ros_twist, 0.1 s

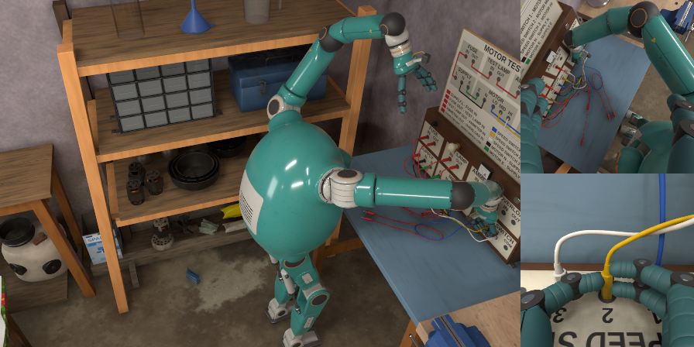R 597 -357 54, 20 -1 -98, 2 100 -1, 4, tips 0 -11 129, 12 10 130, -12 10 131. L 283 -174 612, 26 -46 -85, -93 -34 -11, 126, tips 0 75 145, 12 -74 147, -12 -74 147. Base. Camera -621 -1097 1350, 29 70 -66, 92 -38 0

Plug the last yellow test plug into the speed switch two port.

right_twist: {linear: {x: 0.000, y: 0.000, z: 0.000}, angular: {x: 0.00, y: 0.00, z: 0.00}}
right_gripper: {position: 0.008}
right_thumb: {thumb_x: 0.000, thumb_y: -0.090, thumb_z: 0.050}
right_index: {index_x: 0.000, index_y: 0.080, index_z: 0.030}
right_middle: {middle_x: 0.000, middle_y: 0.081, middle_z: 0.030}
left_twist: {linear: {x: 0.000, y: 0.000, z: 0.000}, angular: {x: 0.00, y: 0.00, z: 0.00}}
left_gripper: {position: 0.126}
left_thumb: {thumb_x: 0.000, thumb_y: 0.000, thumb_z: 0.000}
left_index: {index_x: 0.000, index_y: 0.000, index_z: 0.000}
left_middle: {middle_x: 0.000, middle_y: 0.000, middle_z: 0.000}
cmd_vel: {linear: {x: 0.000, y: 0.000}, angular: {z: 0.00}}
